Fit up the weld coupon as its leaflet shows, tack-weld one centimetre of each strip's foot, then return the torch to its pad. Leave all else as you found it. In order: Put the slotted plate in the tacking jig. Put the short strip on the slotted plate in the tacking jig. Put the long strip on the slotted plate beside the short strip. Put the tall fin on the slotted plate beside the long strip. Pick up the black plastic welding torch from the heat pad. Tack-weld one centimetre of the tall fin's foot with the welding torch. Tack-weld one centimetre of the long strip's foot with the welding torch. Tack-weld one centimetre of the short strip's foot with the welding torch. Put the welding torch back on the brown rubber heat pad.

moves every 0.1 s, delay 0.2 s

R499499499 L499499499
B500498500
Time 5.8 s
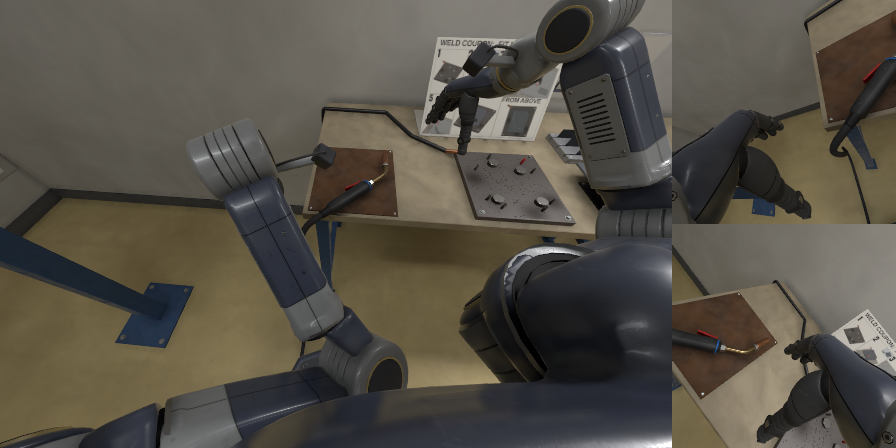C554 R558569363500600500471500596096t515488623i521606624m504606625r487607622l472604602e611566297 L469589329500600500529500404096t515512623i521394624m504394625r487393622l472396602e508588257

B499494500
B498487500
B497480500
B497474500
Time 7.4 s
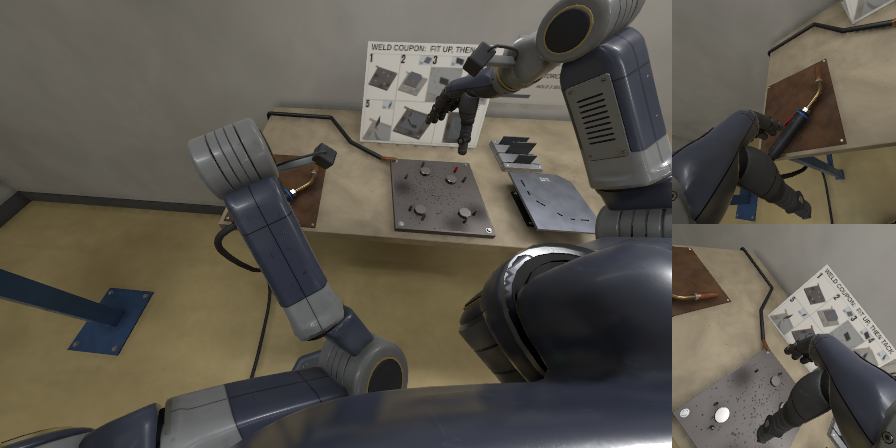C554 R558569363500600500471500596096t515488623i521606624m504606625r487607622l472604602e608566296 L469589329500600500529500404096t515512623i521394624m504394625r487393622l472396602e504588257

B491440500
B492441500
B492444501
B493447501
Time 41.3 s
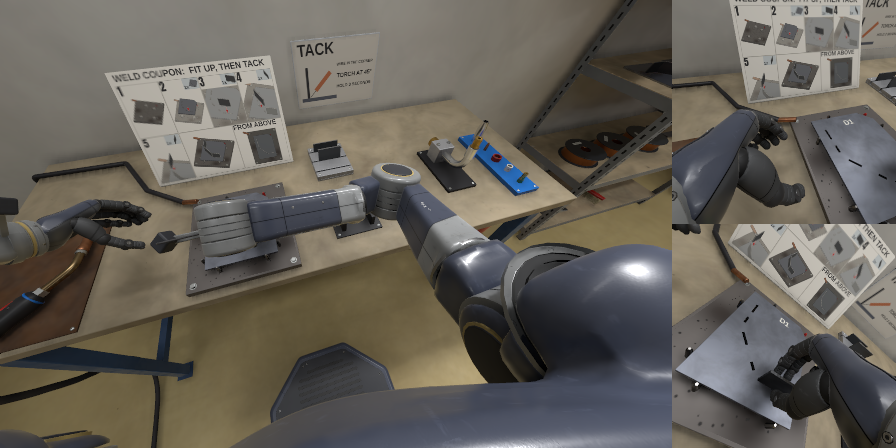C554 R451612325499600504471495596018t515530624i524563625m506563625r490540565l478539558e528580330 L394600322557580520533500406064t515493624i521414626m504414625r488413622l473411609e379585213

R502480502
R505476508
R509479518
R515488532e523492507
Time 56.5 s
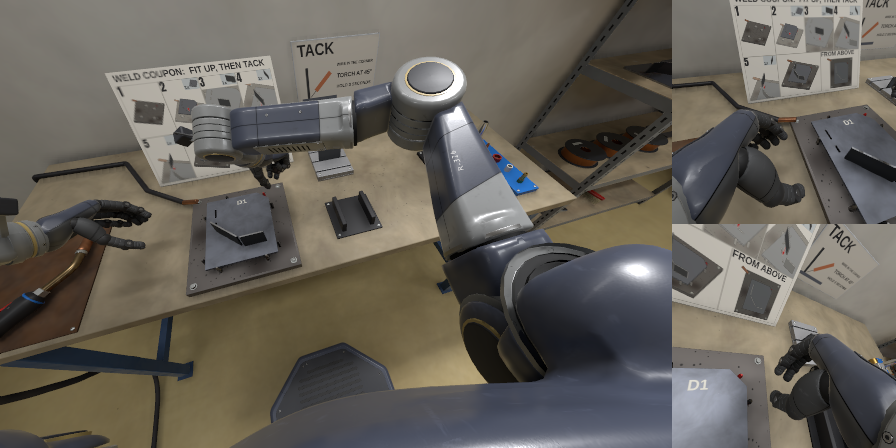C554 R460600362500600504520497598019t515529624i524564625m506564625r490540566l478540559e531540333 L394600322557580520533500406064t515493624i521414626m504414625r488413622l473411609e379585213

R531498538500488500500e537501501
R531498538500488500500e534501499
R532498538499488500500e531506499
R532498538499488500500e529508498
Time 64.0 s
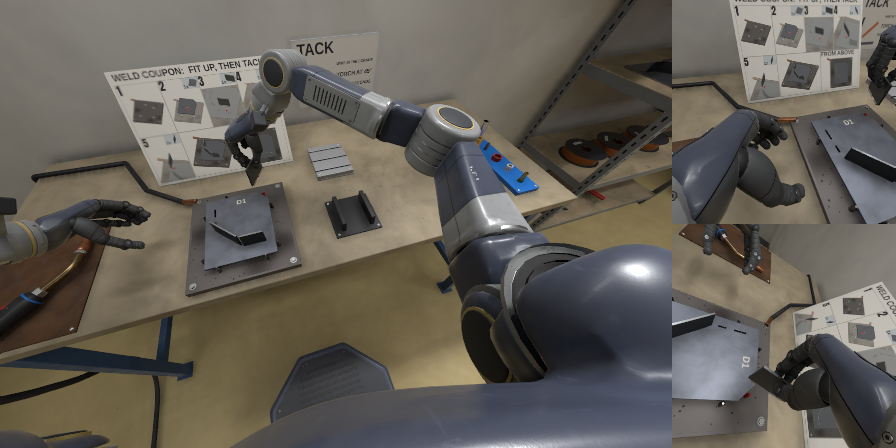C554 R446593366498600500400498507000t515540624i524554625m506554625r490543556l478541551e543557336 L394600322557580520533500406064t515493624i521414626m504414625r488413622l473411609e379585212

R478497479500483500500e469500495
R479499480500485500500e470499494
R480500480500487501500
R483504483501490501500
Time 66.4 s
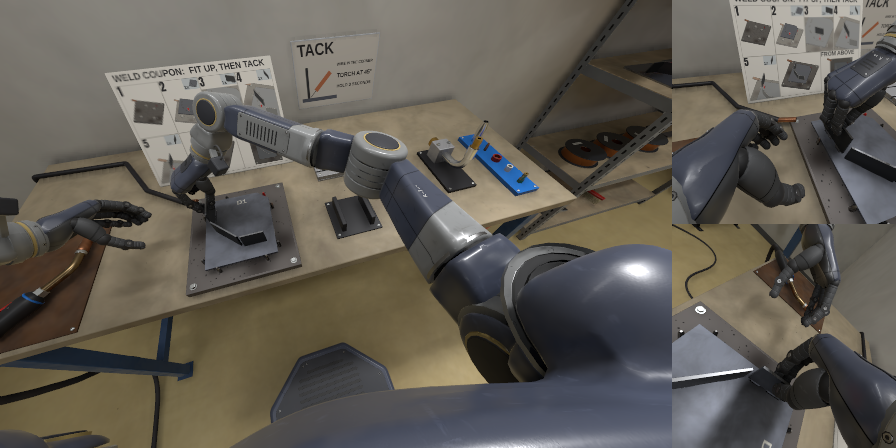C554 R420606343499600501407499464000t515539625i524554625m508553625r490543556l478541551e517563330 L394600322557580520533500406064t515493624i521414626m504414625r488413622l473411609e379585212

R501503499
R502503499
R502502499
hold
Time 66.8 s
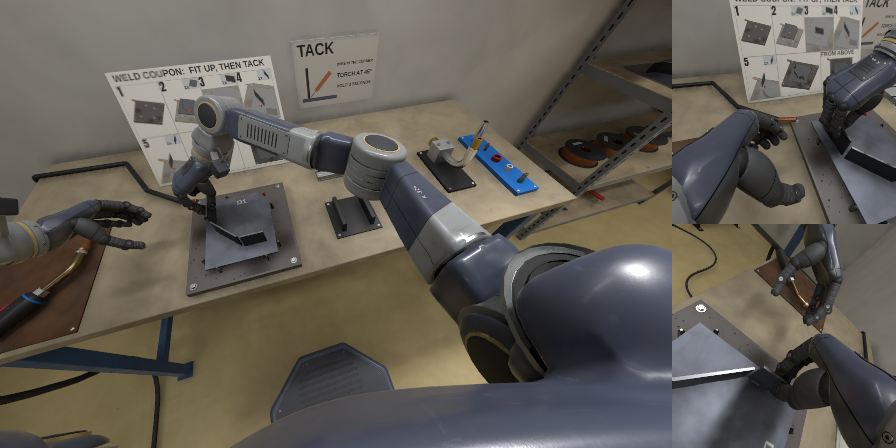C554 R420608343499600501407499464000t515539625i524554625m508553625r490543556l478541551e517564330 L394600322557580520533500406064t515493624i521414626m504414625r488413622l473411609e379585212

hold
Rt500508498i499497499m499495498
Rt499500500i500499500m500499500
Rt500499500i500502500m500502500
Rt500498500i500503500m500503500
Rt500497500i500504500m500504500
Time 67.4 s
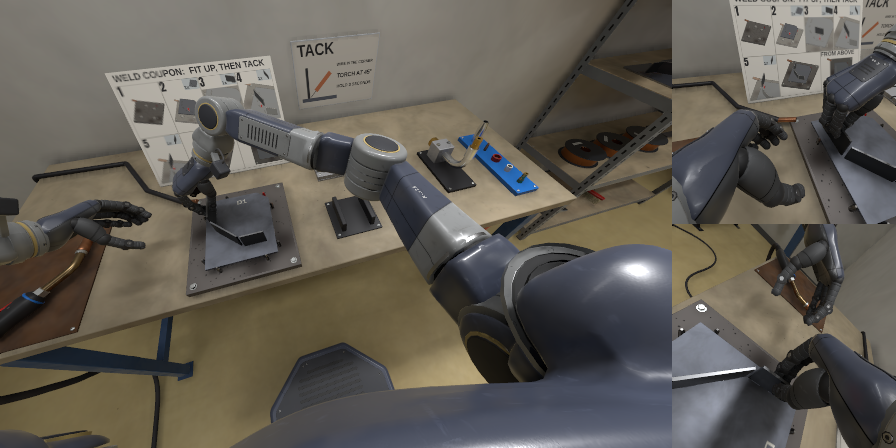C554 R420608343499600501407499464000t515539625i524555625m508553625r490543556l478541551e517564330 L394600322557580520533500406064t515493624i521414626m504414625r488413622l473411609e379585213

Rt500492499i500508500m500508500r500499502l500499502
R501499499m500508500r500500504l500499504
Rm499506500r500499504l500499503
Rr500498506l501498503
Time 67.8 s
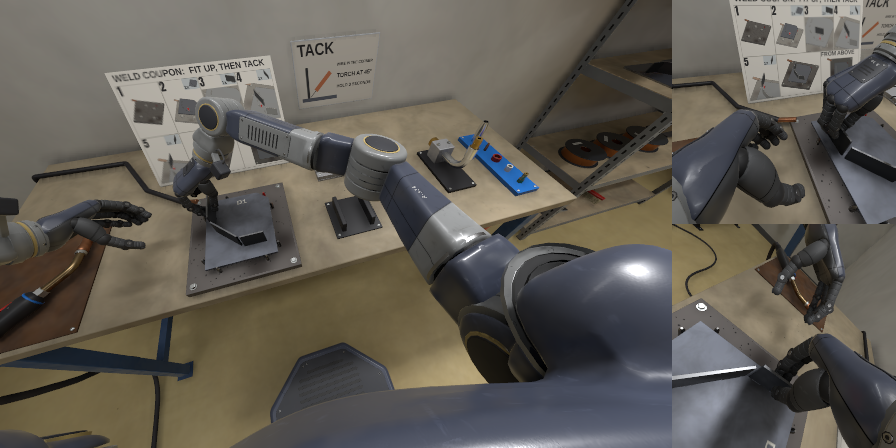C554 R420608343499600501407499464009t515535625i524559625m508558625r490543556l478541552e517565330 L394600322557580520533500406064t515493624i521414626m504414625r488413622l473411609e379585212

Rr500498505l501498503
Rr500499504l501499503
hold
Rr500500502l500500502
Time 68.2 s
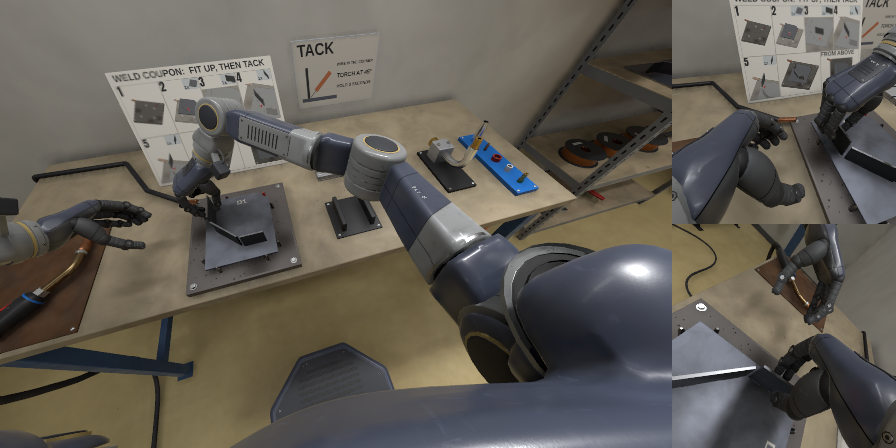C554 R420608343499600501407499464019t515530624i524564625m507564625r490541563l479539556e517565330 L394600322557580520533500406064t515493624i521414626m504414625r488413622l473411609e379585212

hold
R501493499e497494500
R501484499e498489500
R504477500500501500500e501488501
R508474501500504500500e505486504
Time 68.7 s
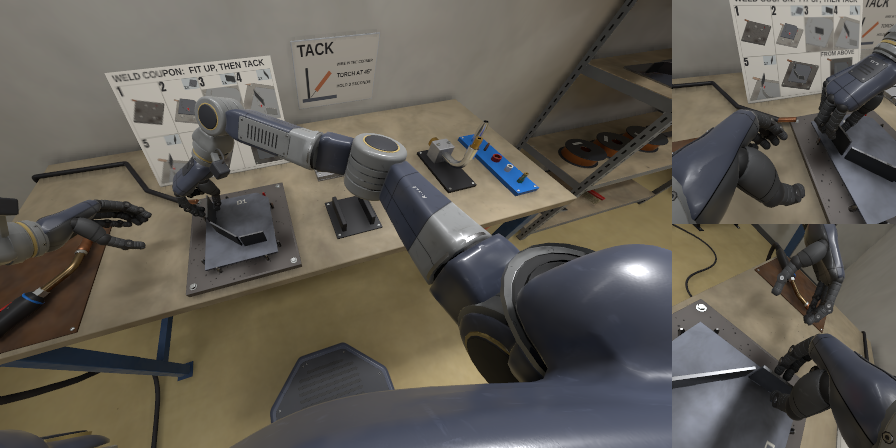C554 R420607343499600501407499464020t515529624i524564625m507564625r490540566l478539559e517564330 L394600322557580520533500406064t515493624i521414626m504414625r488413622l473411609e379585212

R513478504500508500500
R520486508500513500500
R524492509500516500500
R525494509500517500500
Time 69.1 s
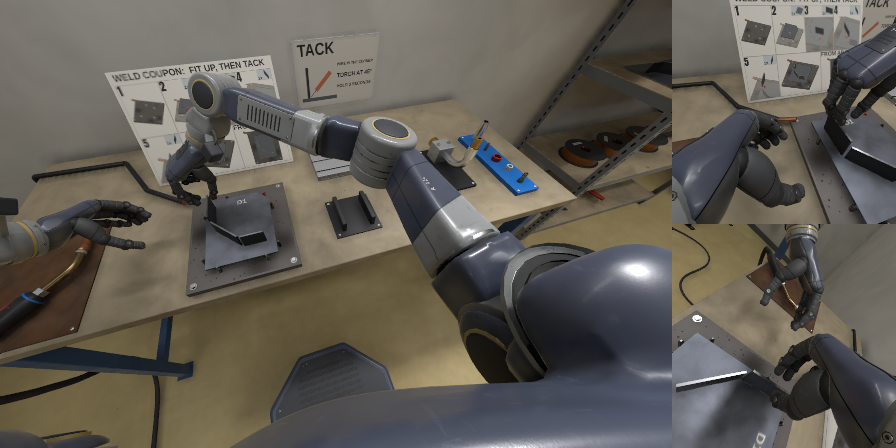C554 R423597344499600501405499470020t515529624i524564625m507564625r490540566l478539559e520558332 L394600322557580520533500406064t515493624i521414626m504414625r488413622l473411609e379585213

R525493509499517500500
R525493509499517500500e526490505
R524493509500517500500
R525494509500517500500
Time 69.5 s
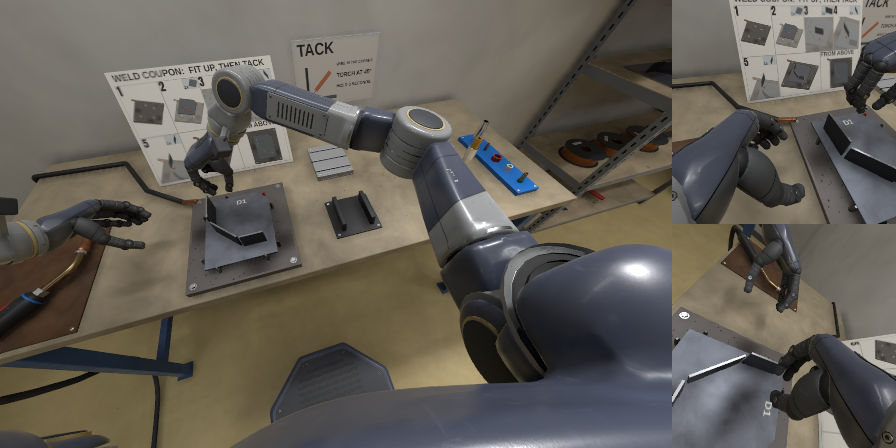C554 R433594348499600501400499495020t515529624i524564625m507564625r490540566l478539559e534556335 L394600322557580520533500406064t515493624i521414626m504414625r488413622l473411609e379585212

R525494509500517500500
R525493509500517500500e523487499
R525493509499517499500e520485498
R525493510499518499500
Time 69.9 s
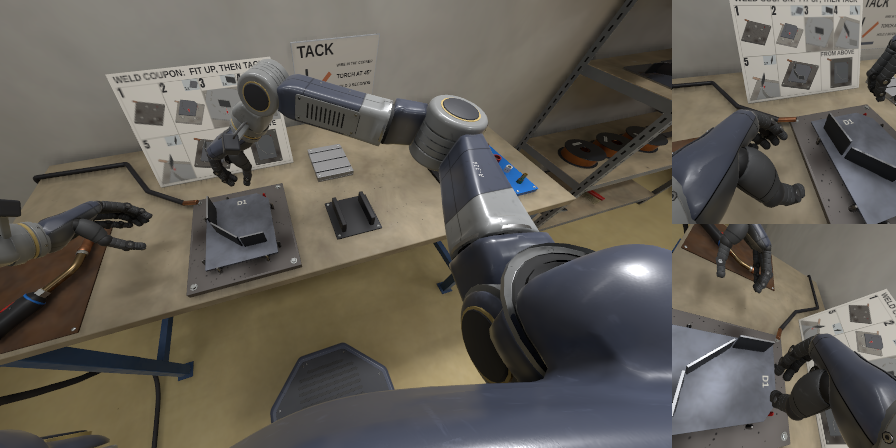C554 R443592353499600501402499521020t515529624i524564625m507564625r490540566l478539559e546552336 L394601322557580520533500406064t515493624i521414626m504414625r488413622l473411609e379586212

R524493510500518500500
R525493509500517500500
R524493509500516500500
R522494508500515500500e514487495
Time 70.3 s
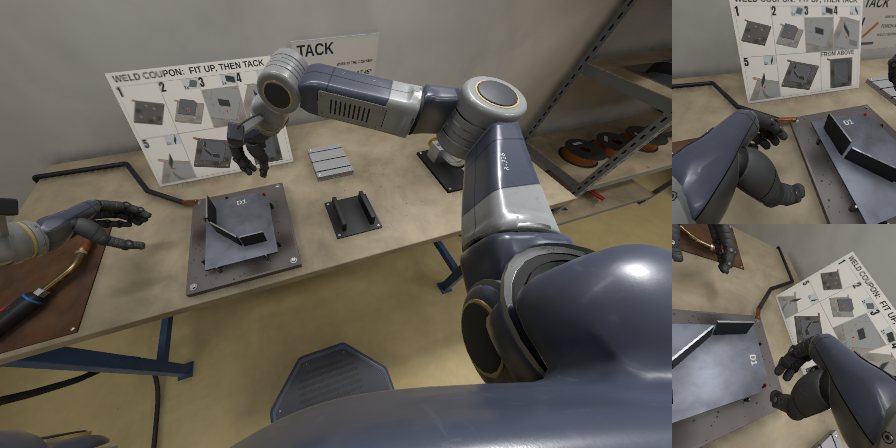C554 R454589357500600500411500546020t515529624i524564625m507564625r490540566l478539559e555546335 L394600322557580520533500406064t515493624i521414626m504414625r488413622l473411609e379585212

R518495506500512500500
R513496504500509499500
R508498502500505499500
R503499500500502500500
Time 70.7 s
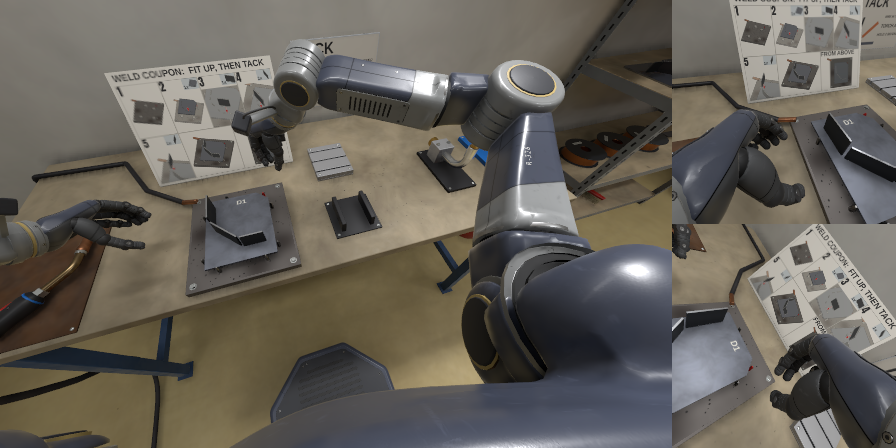C554 R463586361499600500424499565020t515529624i524564625m507564625r490540566l478539559e562540333 L394600322557580520533500406064t515493624i521414626m504414625r488413622l473411609e379585212

hold
hold
hold
R502496499e500497500 L501495499e500496501
R502490500e500491500 L501489499e500490501
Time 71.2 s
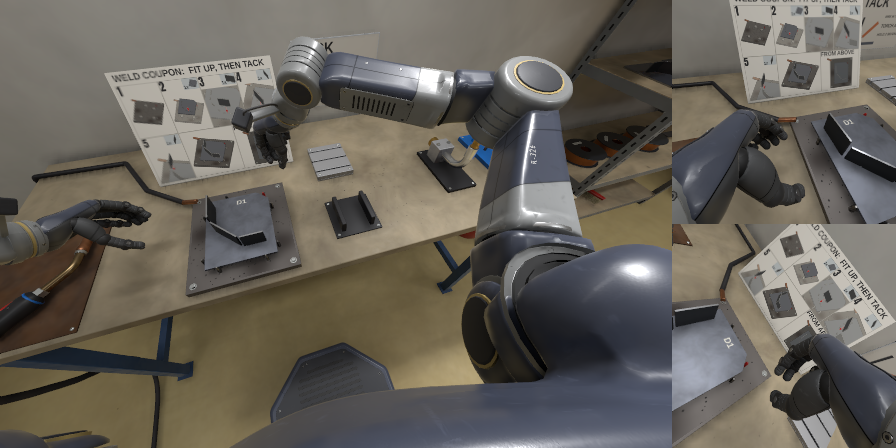C554 R465586362500600500427500569020t515529624i524564625m507564625r490540566l478539559e562540333 L394600322557580520533500406064t515493624i521414626m504414625r488413622l473411609e379585212

R501483499e499484500 L501483499e500483501
R501478499e499480500 L502478499e499479502
R501473499e499478500 L501473499e498477502
R501475499e499480500 L501475499e499478502
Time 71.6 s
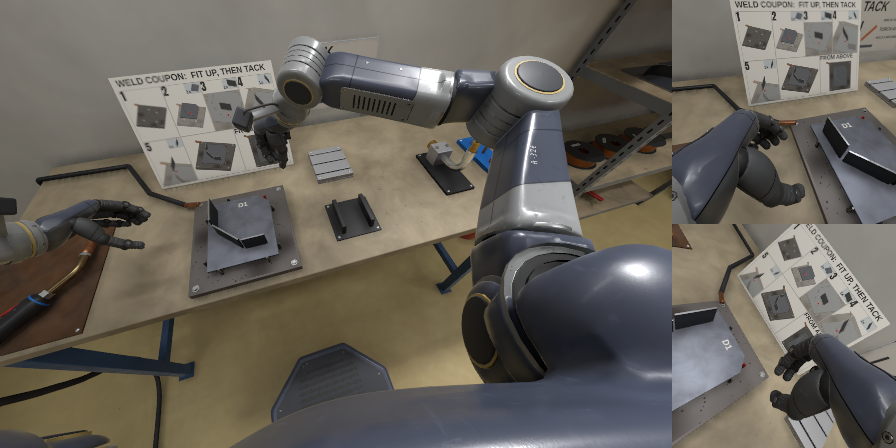C554 R465586362500600500427500569020t515529624i524564625m507564625r490540566l478539559e563539333 L394600322557580520533500406064t515493624i521414626m504414625r488413622l473411609e379585212

R501478499e499480500 L501478500e499479502
R502481499e499482500 L501481500e500481502
R502481500e499482501 L501480499e500481501
R501479499e499480500 L502478499e500479501
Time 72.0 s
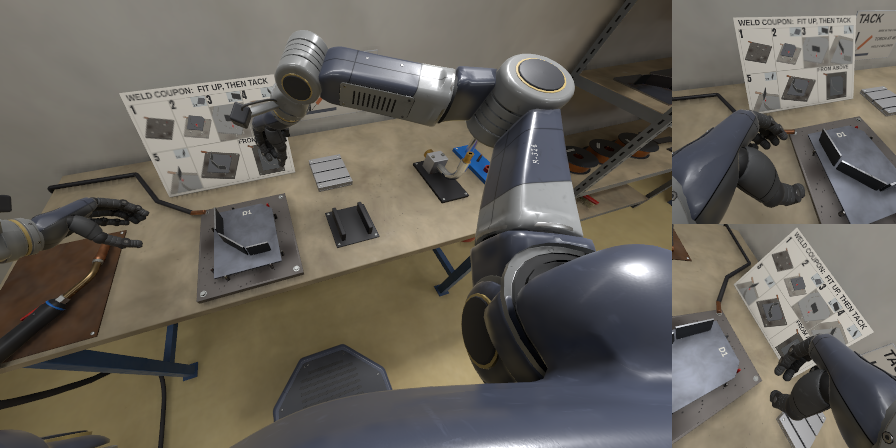C554 R465584362500600500427500569020t515529624i524564625m507564625r490540566l478539559e562539333 L394598322557580520533500406064t515493624i521414626m504414625r488413622l473411609e379584213

R501479499e499480500 L502478499e500479501
R501479499e499480500 L501479499e500479501
R502479499e499480500 L501479499e500479501
R502479499e500480500 L501479499e500479501
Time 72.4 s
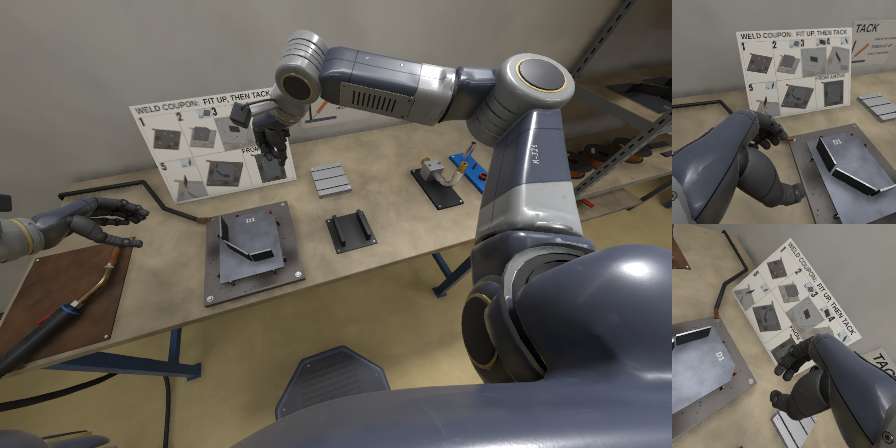C554 R465584362500600500427500569020t515529624i524564625m507564625r490540566l478539559e562539333 L394598322557580520533500406064t515493624i521414626m504414625r488413622l473411609e379584213

R502481499e499481501 L501481499e500480501
R501485499e499483501 L501485499e501483501
R501492499e499490501 L501491499e501490501
L502497500
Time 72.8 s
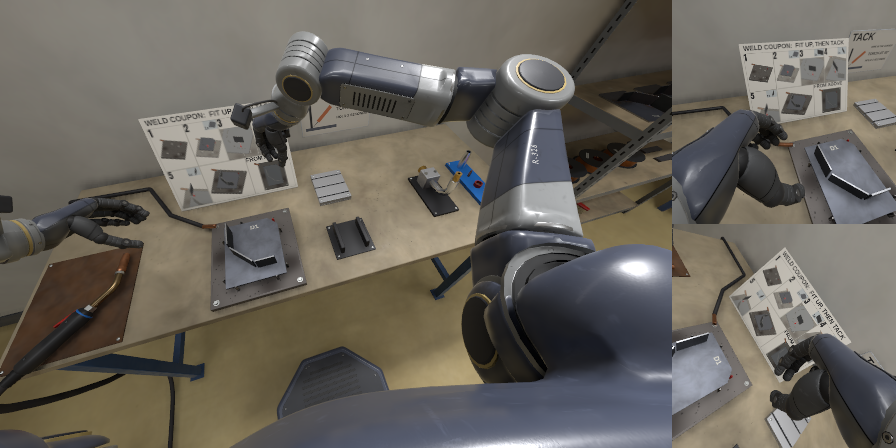C554 R465585362500600500427500569020t515529624i524564625m507564625r490540566l478539559e563539333 L394599322557580520533500406064t515493624i521414626m504414625r488413622l473411609e379585212

hold
hold
L501498499
hold
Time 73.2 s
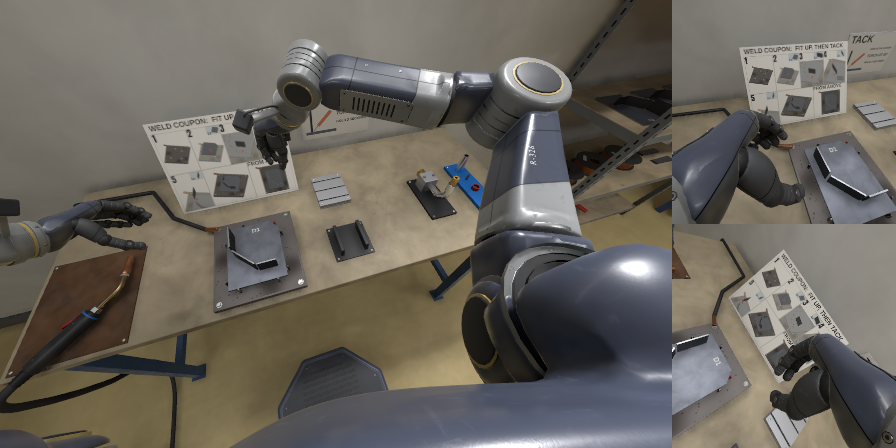C554 R465587362500600500427500569020t515529624i524564625m507564625r490540566l478539559e563540333 L394600322557580520533500406064t515493624i521414626m504414625r488413622l473411609e379586212

B499503502
B498513510
B496526519
B493538528
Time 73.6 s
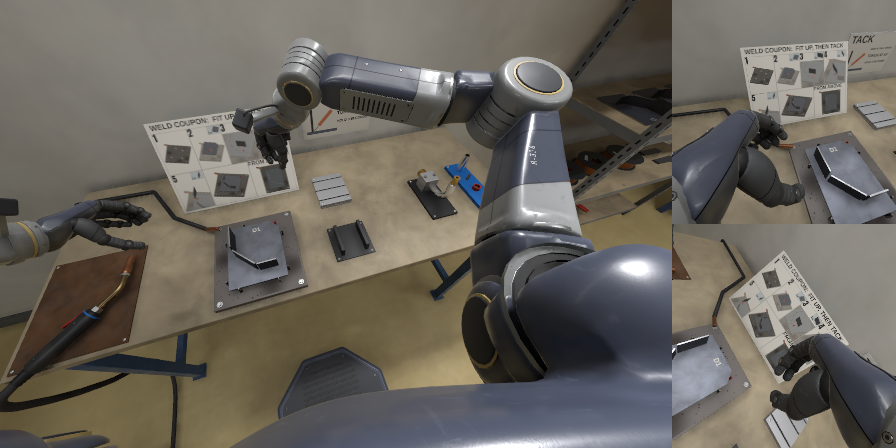C555 R465586362500600500427500569020t515529624i524564625m507564625r490540566l478539559e563540332 L394600322557580520533500406064t515493624i521414626m504414625r488413622l473411609e379585213

B491547534
R495498496 B490552538
B491552538
B491547535
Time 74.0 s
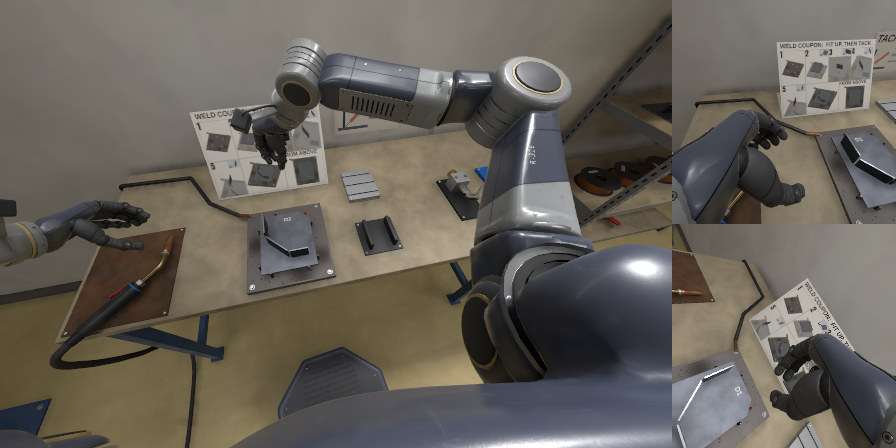C555 R464586361500600500427500569020t515529624i524564625m507564625r490540566l478539559e566540333 L393600321557580520533500406064t515493624i521414626m504414625r488413622l473411609e381585215

B493538529
B495527520
B498514510
B500507504
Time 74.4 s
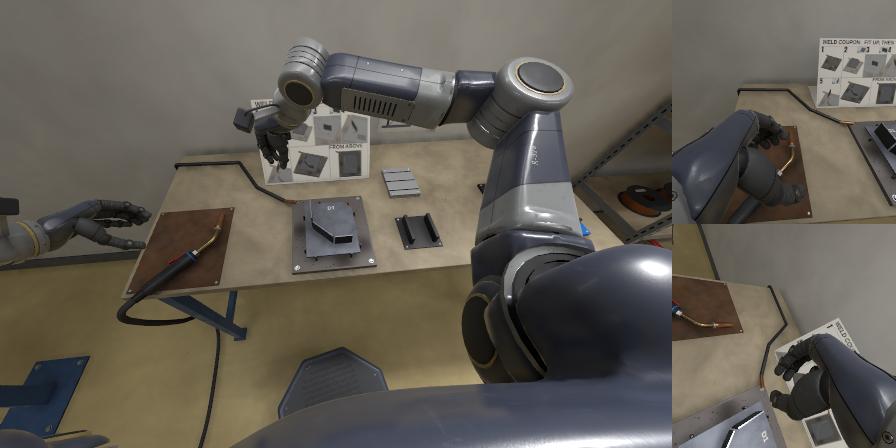C554 R466586362501600500427500569020t515529624i524564625m507564625r490540566l478539559e567540334 L395600322557579520533500406064t515493624i521414626m504414625r488413622l473411609e382585215

B502512505
B503524509
B504536514
B505545518
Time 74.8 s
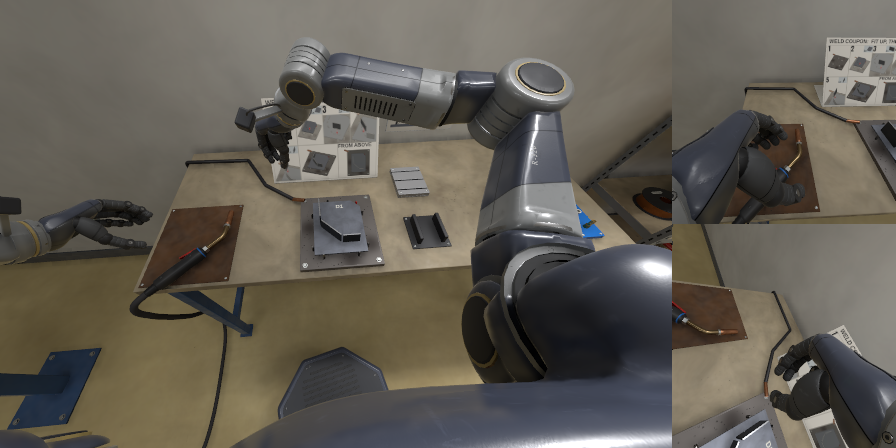C555 R465586362499600500427499569020t515529624i524564625m507564625r490540566l478539559e562540332 L393599322556580520533500406064t515493624i521414626m504414625r488413622l473411609e377585213

B506552521
B506554521
B506554521
B506550520
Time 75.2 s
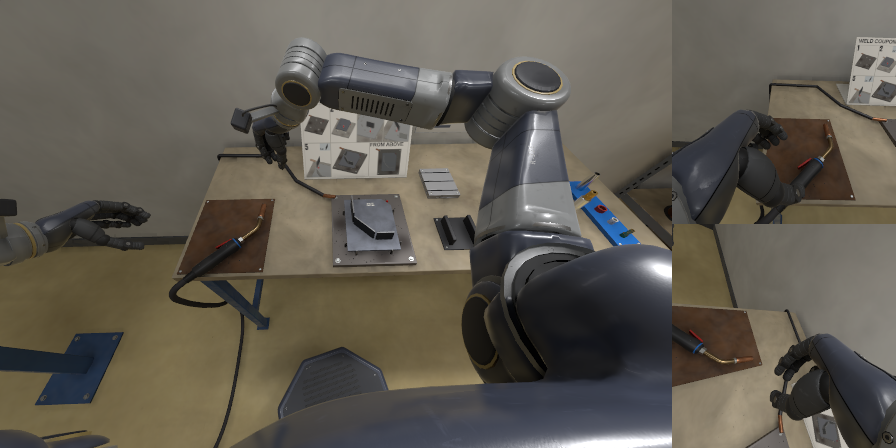C554 R465586362500600500427500569020t515529624i524564625m507564625r490540566l478539559e567540333 L394600322557580520534500406064t515493624i521414626m504414625r488413622l473411609e383586214

B505544518
B504536514
B503526510
B502514506
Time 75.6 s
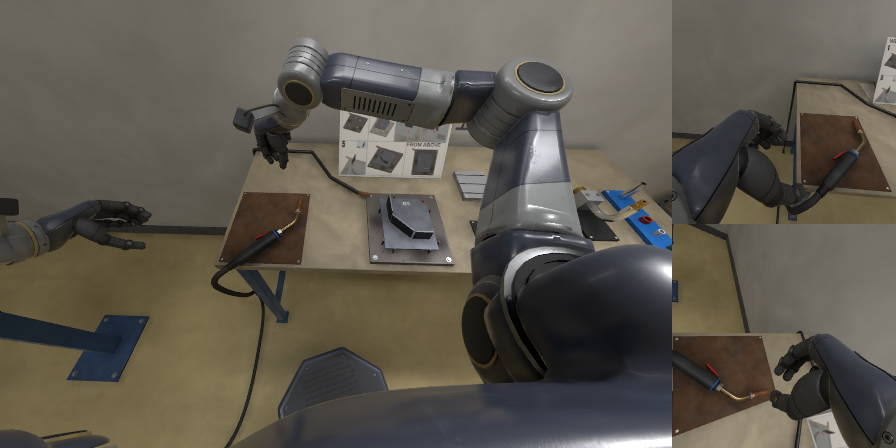C554 R465586362500600500427500569020t515529624i524564625m507564625r490540566l478539559e567540333 L394600322557580520533500406064t515493624i521414626m504414625r488413622l473411609e382585213

hold
hold
hold
hold
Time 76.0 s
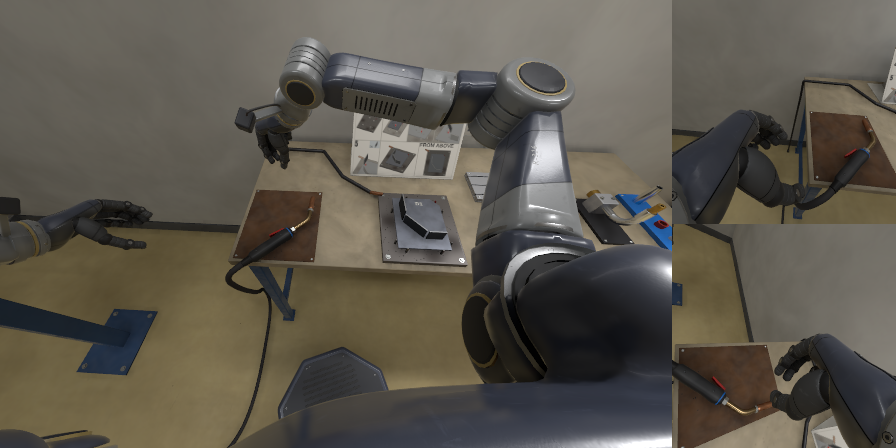C554 R466586362500600500427500569020t515529624i524564625m507564625r490540566l478539559e564540333 L395600322557580520533500406064t515493624i521414626m504414625r488413622l473411609e380585213

hold
hold
hold
hold
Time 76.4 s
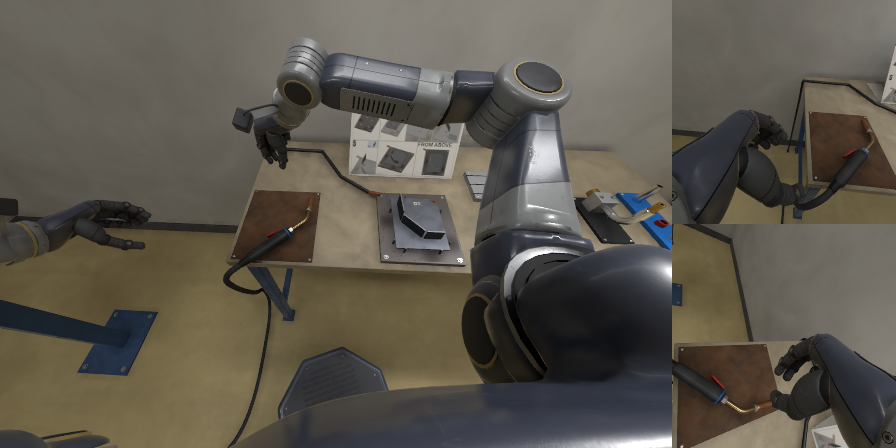C554 R465586362500600500427500569020t515529624i524564625m507564625r490540566l478539559e563540333 L394600322557580520533500406064t515493624i521414626m504414625r488413622l473411609e379585212

hold
Lt515502500i500498501m500509500r500509500l498500500
Li501485498
Lt514502500m500507500
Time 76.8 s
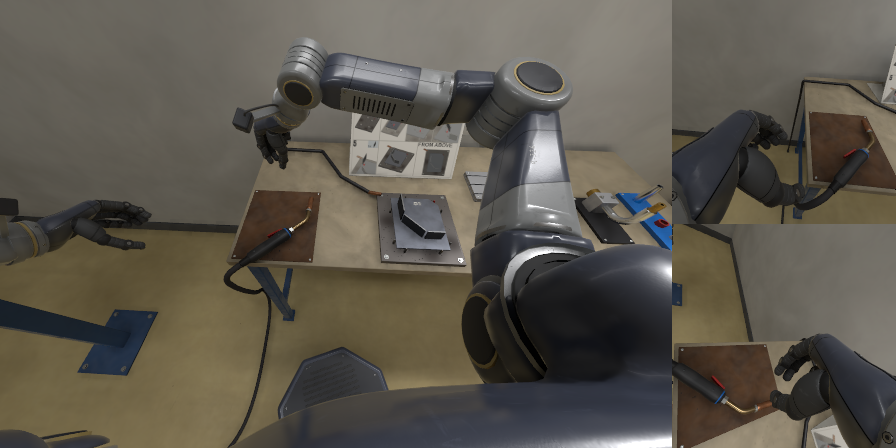C554 R465586362500600500427500569020t515529624i524564625m507564625r490540566l478539559e563540333 L394600322557580520533500406064t515493624i521414626m504414625r488413622l473411609e379585212

Lt512501499i501485497l500501500
Lt512500498i501486496
Lt511500498i501486495l500502500
Lt510500497i501486494l500502500
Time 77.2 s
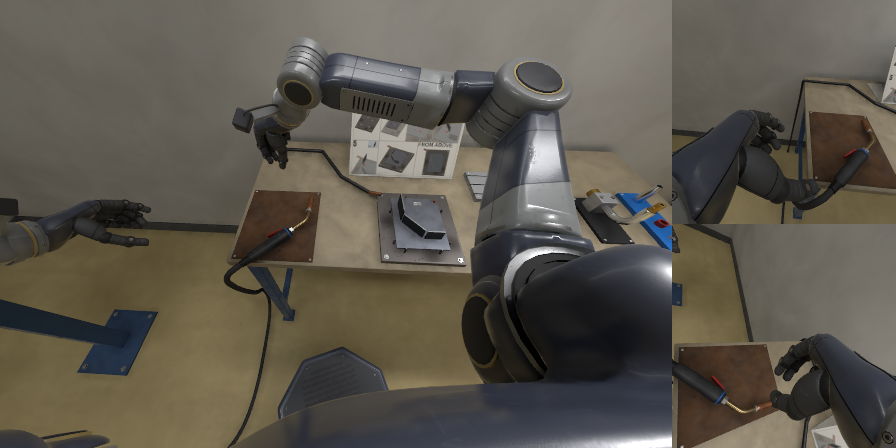C554 R465586362500600500427500569020t515529624i524564625m507564625r490540566l478539559e563540333 L394600322557580520533500406071t535495624i522397624m504422625r488422622l471412609e379585212

Lt510500497i501486493l501503500
Lt510500497i502487492l501503500
Lt509499498i501490494l501504500
Lt509499497i501493496l501504500
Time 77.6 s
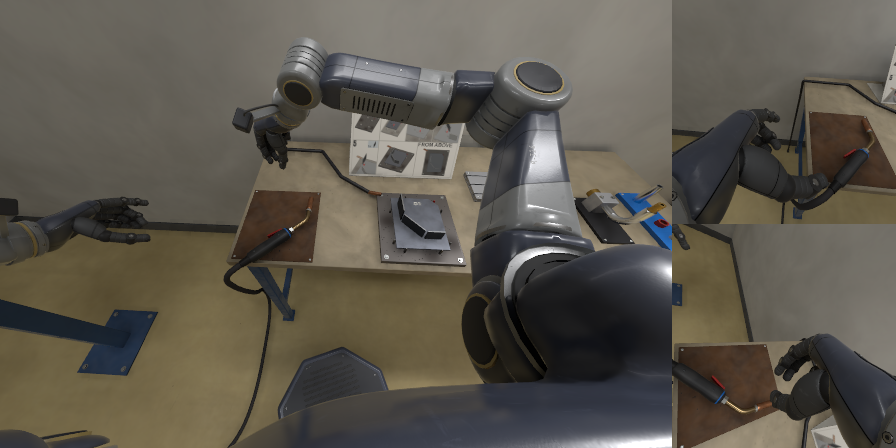C554 R465586362500600500427500569020t515529624i524564625m507564625r490540566l478539559e563540333 L394600322557580520533500406080t548495620i523378616m504422625r488422622l471415609e379585212

Lt509499497
Lt509499496
L501501499t509499496i500499499
L502505499498499501500t509499496
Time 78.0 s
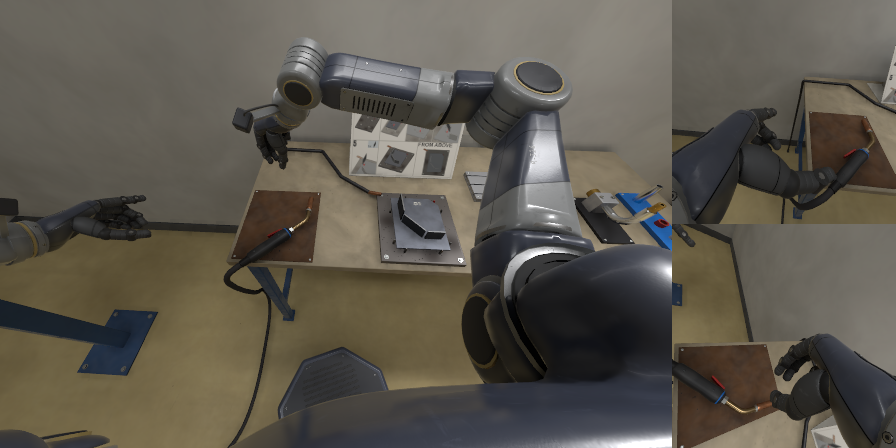C554 R465586362500600500427500569020t515529624i524564625m507564625r490540566l478539559e563540333 L394600322557580520533500406083t560494617i524370611m504422625r488422622l472420609e379585212

L503511499496499502500t509499496
L505516498494499503500t508499496i500497498e499501506
L505521498492498503500t508498495e500505508
L506526497490497504500t508498495i500498498e500505509
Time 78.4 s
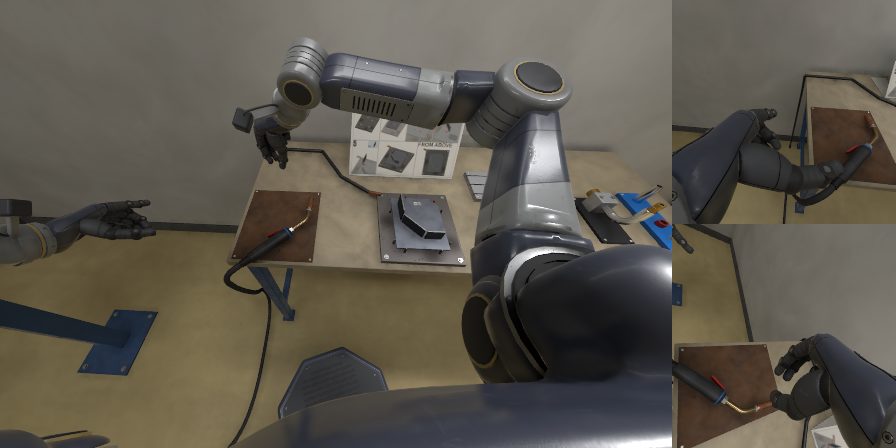C554 R465586362500600500427500569020t515529624i524564625m507564625r490540566l478539559e563540333 L394604322555582517534497406081t571493612i524371612m504422625r488422622l473420609e379585213

L506530496489496506500t508498494i500501500e500504509
L506532495488495508500t508498495e500504510
L506533495488495510500t508498494e500505512
L505534494489494511500t507498494e500505512
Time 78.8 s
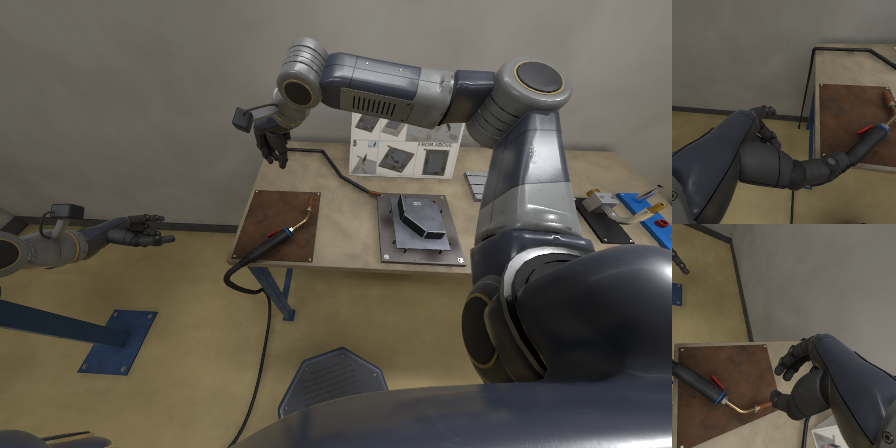C554 R465586362500600500427500569020t515529624i524564625m507564625r490540566l478539559e563540333 L396617320548587507540485410079t581491605i524370610m504422625r488422622l473420609e379587215

L504533494490493513500t507497494e501506513
L503530494491493515500t507497494e501506514
L503527495493493516500t507497494e501505515
L503523497495492517500t506497493e502507515
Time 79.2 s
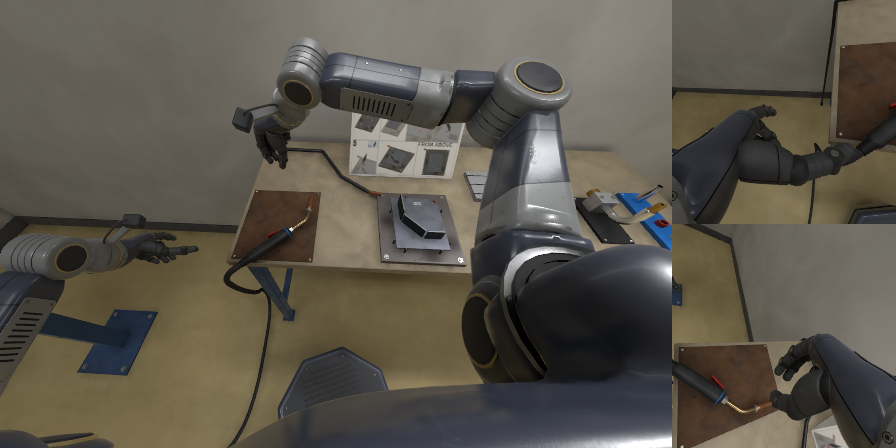C554 R465586362500600500427500569020t515529624i524564625m507564625r490540566l478539559e563540333 L397632317532595495552478417076t590488598i524370610m504422625r488422622l473420609e380590220

L503518499499492518500t506497493e503508516
L505513502502493518500t506497493e503508515
L507509505506493517500t505498494e504508516
L510507508510493515500e504507515
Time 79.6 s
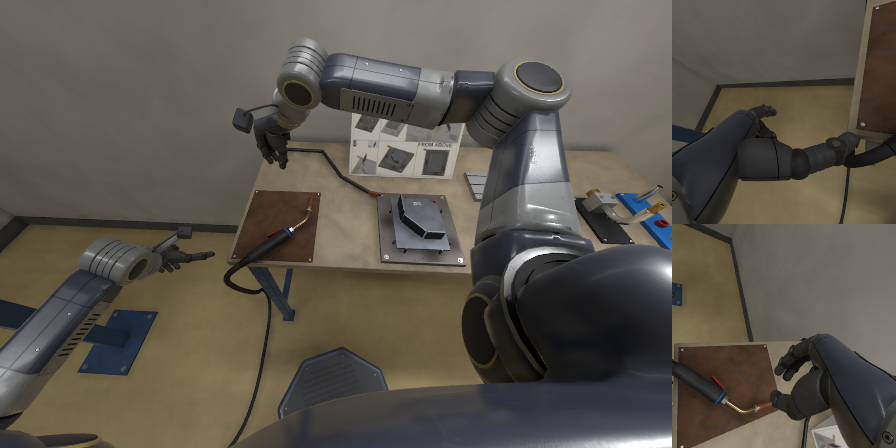C554 R465586362500600500427500569020t515529624i524564625m507564625r490540566l478539559e563540333 L397642316508599493566489425072t598484590i524370610m504422625r488422622l474419609e381593226

L513505510514494513500e504507515
L518502512517495511500e504507515
L523498512519497509500e504506515
L527495512521500506500e505506513
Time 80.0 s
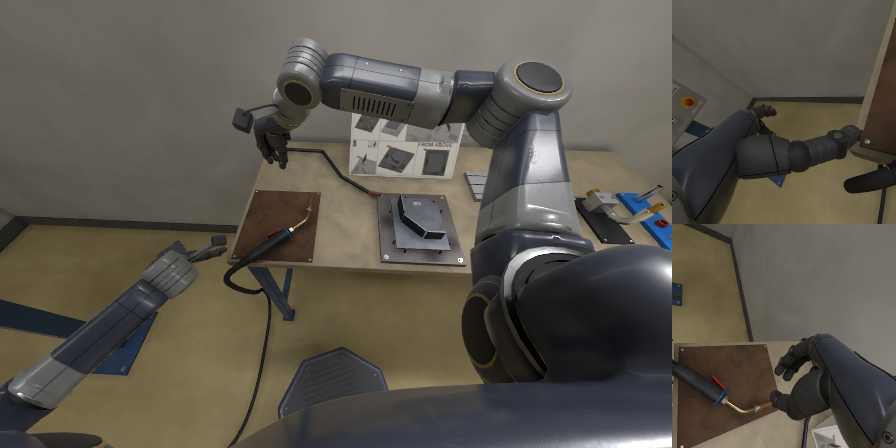C554 R465586362500600500427500569020t515529624i524564625m507564625r490540566l478539559e563540333 L401645321486599509572517433071t602482585i524370610m504422625r488422622l473420609e382596232

L531492511522503503500e505506512
L534490509522504501500e505505512
L536490507521505499500e505505512
L536490504519507497500e505505510
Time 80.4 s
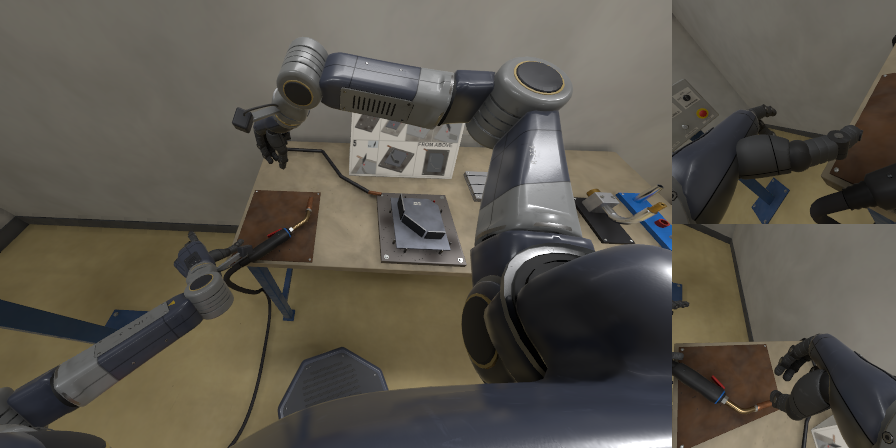C554 R465586362500600500427500569020t515529624i524564625m507564625r490540566l478539559e562540333 L413642328479589540570542442071t602482585i524370610m504422625r488422622l473420609e384599238

L535489501518508495500e504504508
L533489499516508494500e504503507
L530490498513507495500e504503507
L526491497511506495500e504503506
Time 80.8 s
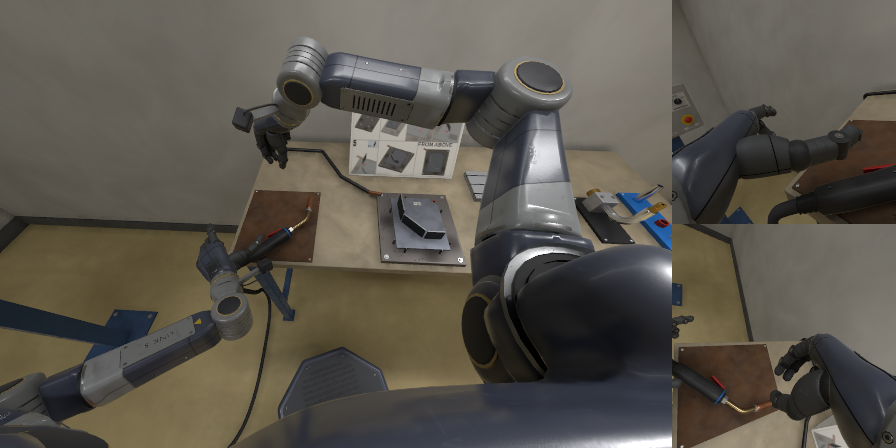C554 R465586362500600500427500569020t515529624i524564625m507564625r490540566l478539559e562540333 L429637330489575566567554449071t602482585i524370610m504422625r488422622l473420609e386601242

L520493497509505495500e503502504
L515495497506504497500
L509497498503503498500
hold
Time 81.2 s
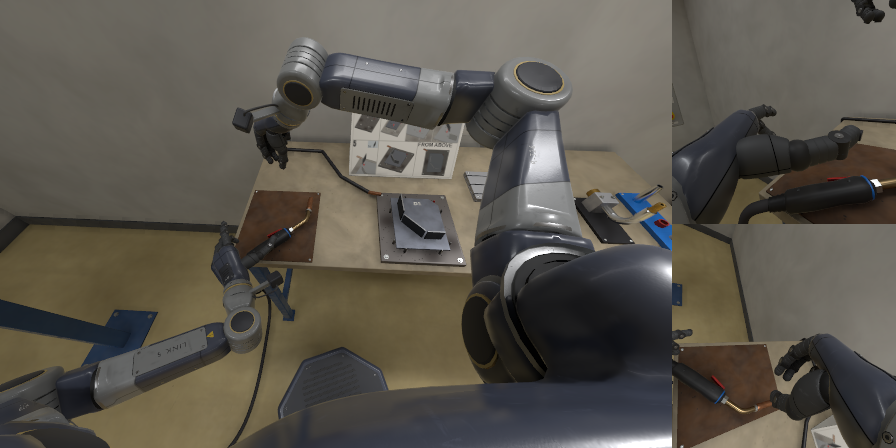C554 R465586362500600500427500569020t515529624i524564625m507564625r490540566l478539559e562540333 L439633330501564577567557452071t602482585i524370610m504422625r488422622l473420609e388603244

hold
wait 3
L500499498
hold
hold
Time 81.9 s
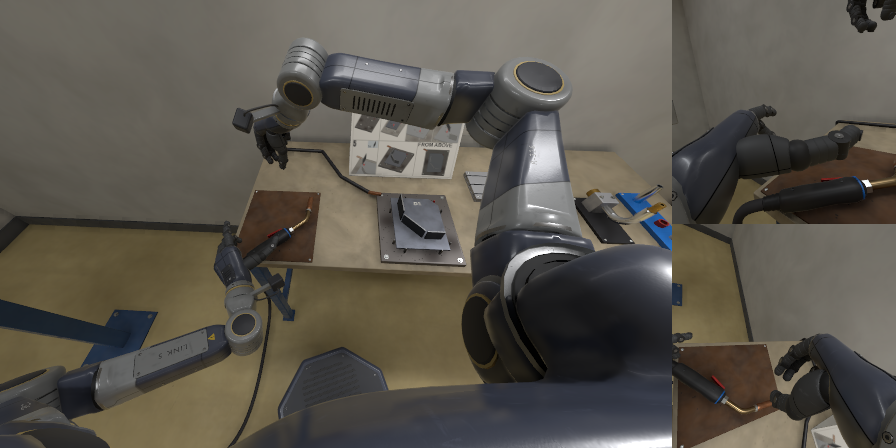C554 R465586362500600500427500569020t515529624i524564625m507564625r490540566l478539559e562540333 L441633330503563578566557452071t602482585i524370610m504422625r488422622l473420609e388603245

hold
R501508500499501499500t500496500i500504500m500504500
R501519501498501497500
R500530503497501496500i500504500
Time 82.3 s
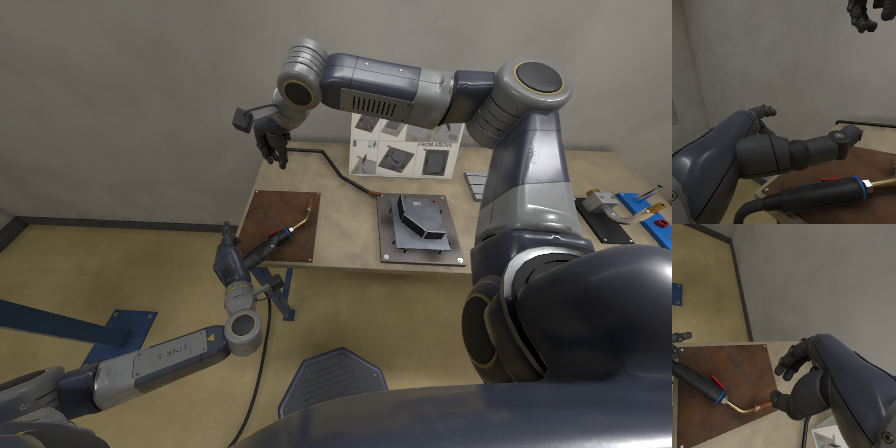C554 R465587362500600500427500569020t515529624i524564625m507564625r490540566l478539559e562540333 L441633329503563578566557452071t602482585i524370610m504422625r488422622l473420609e388603244

R501537504496502495500e488515505
R501543504495503494500e486517505
R501546505494503494500e484520505
R502547505494503494500e483520504
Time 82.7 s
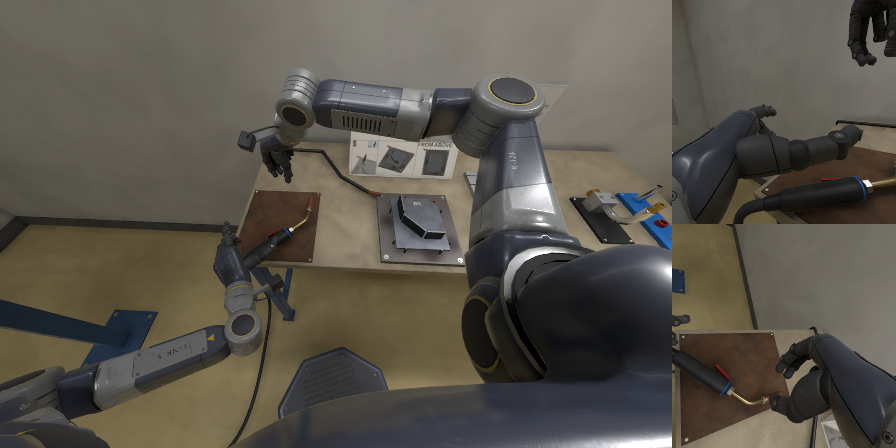C554 R465601363507600494430509570028t515526624i524568625m507568625r490540566l478539559e559545334 L441633329503563578566557452071t602482585i524370610m504422625r488422622l473420609e388603244

R502546505495503494500e483522503
R501546504496502494500e483522502
R501546503497502495500e483522501
R501542501498501497500e487522500
